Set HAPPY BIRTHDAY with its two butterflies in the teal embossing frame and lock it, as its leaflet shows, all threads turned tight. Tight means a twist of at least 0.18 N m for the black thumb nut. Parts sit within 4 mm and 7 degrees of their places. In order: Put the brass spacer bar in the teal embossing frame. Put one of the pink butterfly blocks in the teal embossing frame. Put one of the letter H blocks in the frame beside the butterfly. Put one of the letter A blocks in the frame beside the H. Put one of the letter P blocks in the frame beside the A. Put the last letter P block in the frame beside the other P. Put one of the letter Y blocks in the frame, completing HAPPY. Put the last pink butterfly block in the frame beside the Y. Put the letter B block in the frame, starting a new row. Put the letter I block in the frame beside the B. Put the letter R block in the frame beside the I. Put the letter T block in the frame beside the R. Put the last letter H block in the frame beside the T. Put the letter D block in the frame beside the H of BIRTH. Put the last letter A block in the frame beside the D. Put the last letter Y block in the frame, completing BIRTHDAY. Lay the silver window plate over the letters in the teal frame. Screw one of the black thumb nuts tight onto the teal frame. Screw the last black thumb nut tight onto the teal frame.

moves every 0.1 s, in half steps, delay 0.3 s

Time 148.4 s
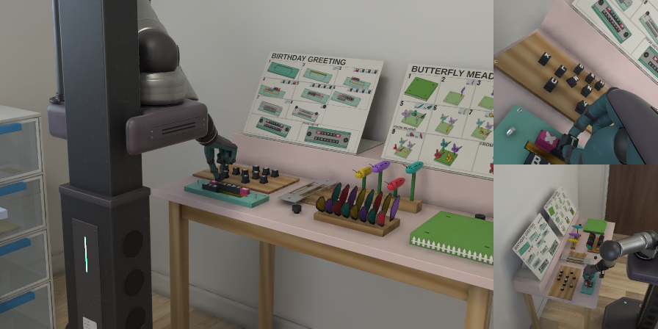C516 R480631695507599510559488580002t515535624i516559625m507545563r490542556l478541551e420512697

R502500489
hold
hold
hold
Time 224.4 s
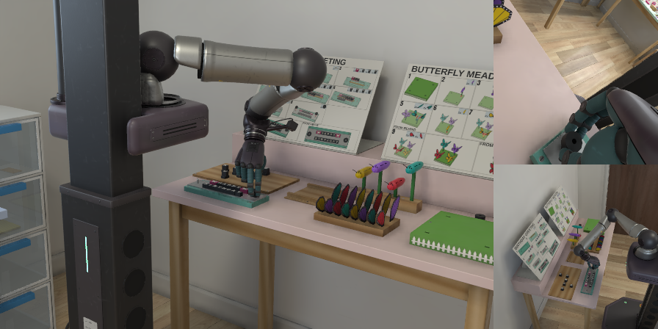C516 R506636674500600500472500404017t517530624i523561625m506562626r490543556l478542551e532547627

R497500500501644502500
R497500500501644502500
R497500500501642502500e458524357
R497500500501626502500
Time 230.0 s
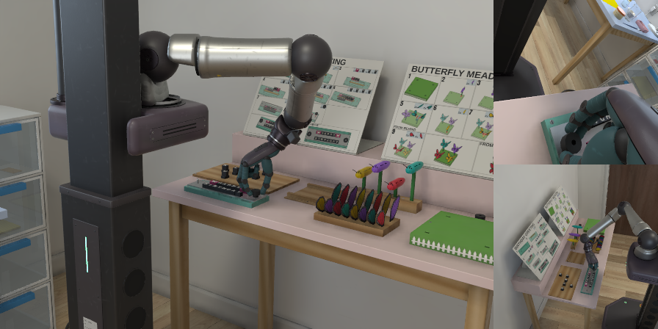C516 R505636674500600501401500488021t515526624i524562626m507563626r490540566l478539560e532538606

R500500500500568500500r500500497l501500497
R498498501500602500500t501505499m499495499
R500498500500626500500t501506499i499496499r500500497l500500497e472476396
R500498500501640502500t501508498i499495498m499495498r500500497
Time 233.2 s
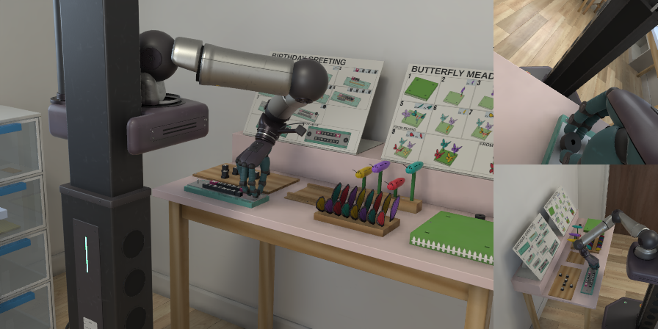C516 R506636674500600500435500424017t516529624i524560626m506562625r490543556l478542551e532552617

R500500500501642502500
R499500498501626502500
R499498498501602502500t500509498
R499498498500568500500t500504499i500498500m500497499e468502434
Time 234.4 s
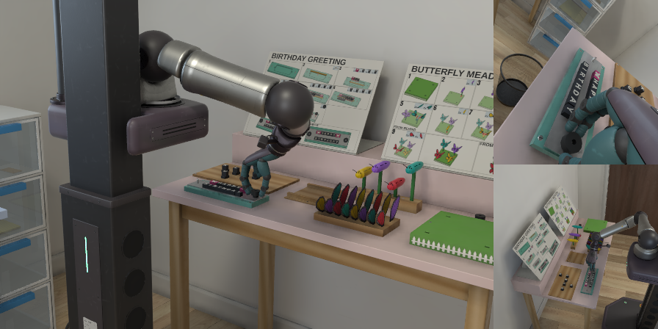C516 R505636674499600501422499563027t516524624i524565625m506566626r490543556l478542551e520559576

R500498500502474499500i499501500r500499504l501500503
R500498500502446499500t499500501r500500504l500500503
R500500500500410497500r500500502l500500502
R498500501499382498500r500500502e548492614
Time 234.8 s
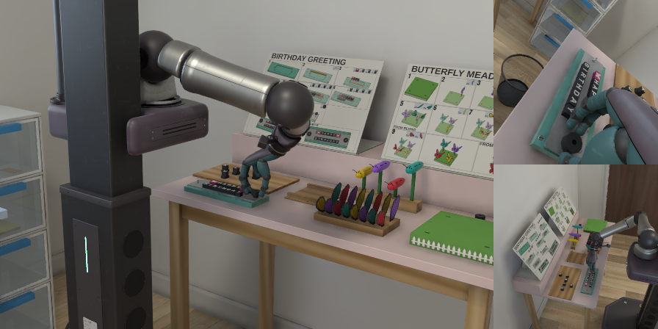C516 R505636674499600501422499562028t516525624i524568625m506569626r490542560l478540555e520559576

R498500501499366498500r500500502
R498498501500360500500r500500502l501500501
R498498501499360498500r500499501e531474639
R497498500499358498500r500499501
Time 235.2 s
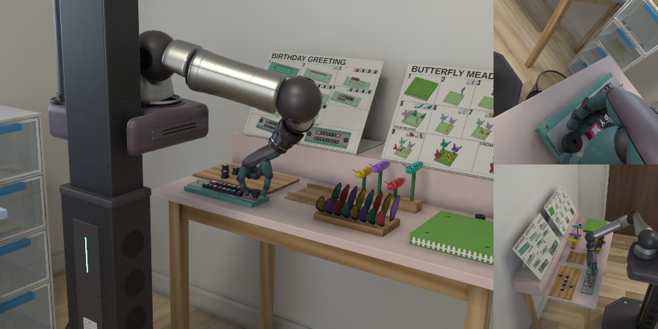C516 R506637674500600501401500514029t515525625i523569625m506569626r490541564l478540558e525558587

R497498500499358498500l500499501
R499498498499358498500e506466612
R500498500499358498500
R500498500499360498500
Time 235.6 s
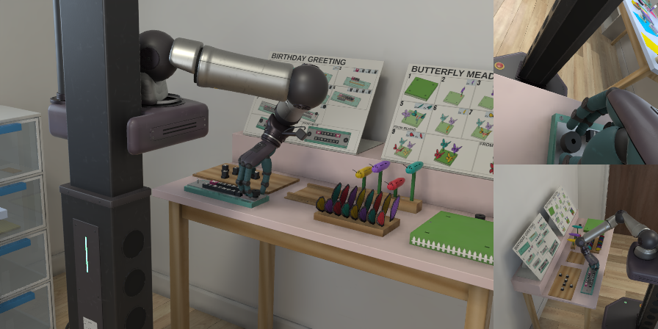C516 R506637674500600502415501447029t515525625i523569625m506569626r490540566l479540559e531554609

R498498501498358497500e496452575
R497498500499358496500
R497500500500358497500e493450548
R499498498500360497500
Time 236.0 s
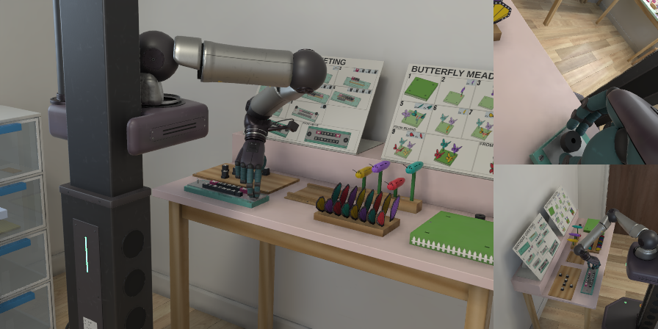C516 R506636674499600501491501400029t515525625i523569625m506569626r490540566l479539560e532548626

R499498498499360498500e496438518
R499498498499360498500
R497498500499360498500e495426496
R496498498502360499500
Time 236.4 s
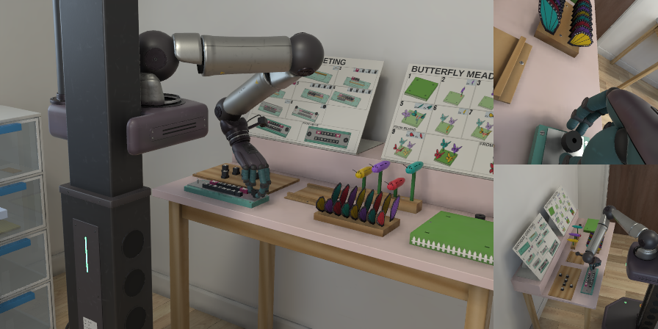C516 R506637674500600501567501426029t515525625i523569625m506569626r490540566l479539560e531539635

R496498498502360499500e494418465
R498498497502360499500
R496498498502360499500e491418434
R498498497502360499500
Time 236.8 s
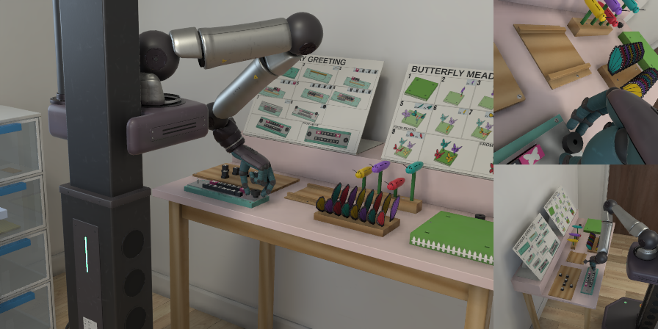C516 R506637674500600501600500497029t515525625i523569625m506569626r490540566l479539560e530527635

R498498497500360500500e486434411
R499498496500360500500
R498498494500360500500
R498500491500364500500
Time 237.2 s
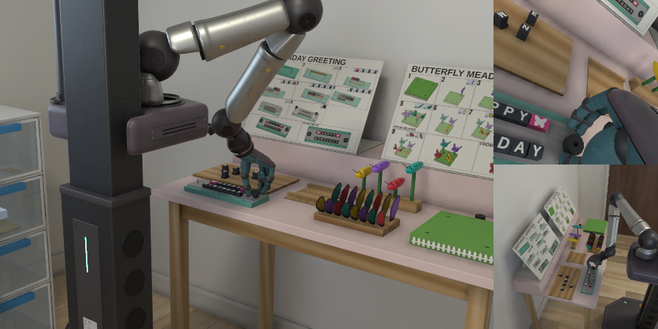C516 R505636675500600501571499571029t515525625i523569625m506569626r490540566l479539560e528513627

R504502489499370498500e499586314
R512502489500378497500t500500499e497622325
R514500492502378499500e499630378
R509496498503372500500e507616452
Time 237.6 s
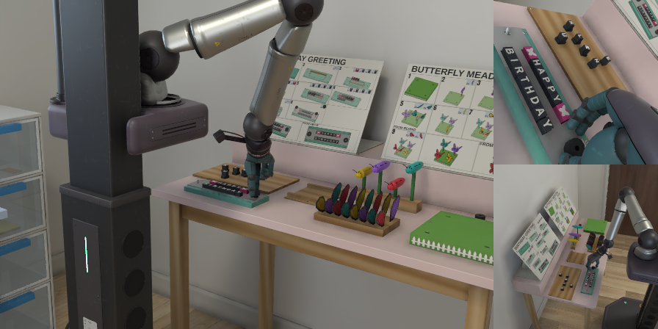C516 R504636675499600501498499600029t515525625i523569625m506569626r490540566l479539560e527508610

R504494502501364502500e519592518
R502496503501362502500t500501500i500498500m500497499
R502496503500378503500t500503500i500496500m500494499
R501496504500400503500i500496500m500495500
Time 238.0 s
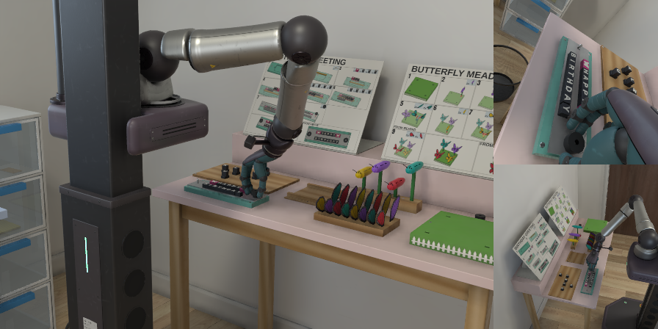C516 R505637673501600500431501573029t515525624i523569625m506569626r490540566l479539560e527526588

R500496503500436503500t500503500i500495500m500496500
Rt500498500i500495500m500501500
R498498501500492500500i500495500m500501500
Rt500501500i500499500m500499500
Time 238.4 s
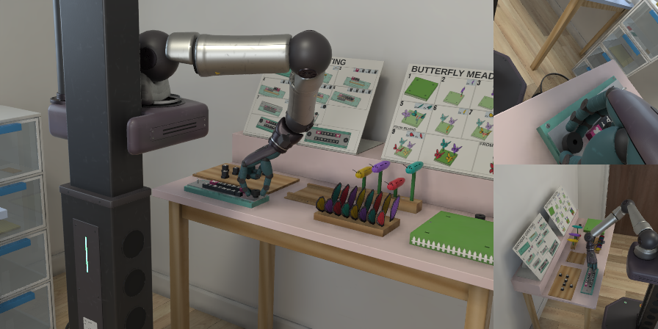C516 R506637674500600501401500513022t515527624i523565625m506564625r490540566l479539560e531535599

R500498500500518500500t500507499i500498499m500496499r500500499l500501499
R500500500500540500500t500511498i499496498m500494498r500500497l501500497
R499500498500576500500t500508498l501500497e485494436
R497500500500608500500r500500497l501500497
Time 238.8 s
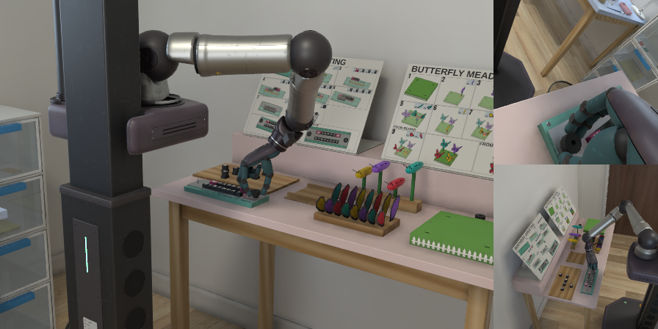C516 R505636674500600501400500505022t515526624i524562626m506564625r490540566l479539560e532535603

R497498500500630500500t502507499r500500497l501500497
R497498500501640502500t502508498r500500497
R497500500501640502500t503510498i499495499r500500497l500500498
R496500501501636502500t503511497m499495498r500500497l500500498
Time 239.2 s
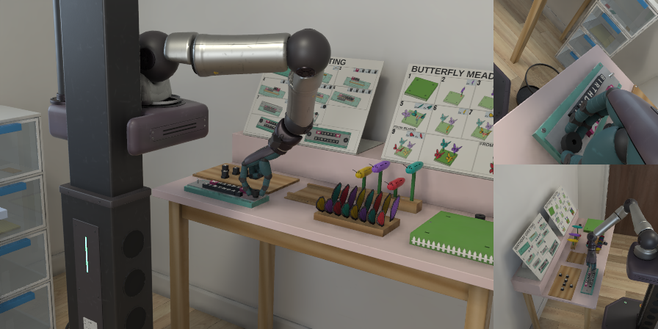C516 R505637674500600500408500539019t514528624i523562625m507562625r490540563l479539557e530534595

R494498502501634502500l500501498
R497498502501638502500r500501498e504406659
R498498501500642500500t504512497l500501499
R500498497499644498500m500497499l500501499e509502633
